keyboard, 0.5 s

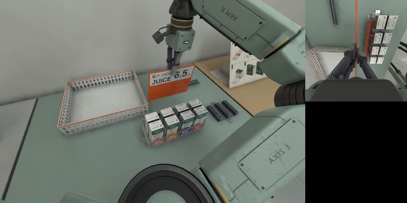R 78 266 401, -3 100 -1, 36 1 -93, 2. Base. Head 15 48. Camera 1324, 0 74 67, 100 0 0

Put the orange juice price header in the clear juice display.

> d8 s65 x2
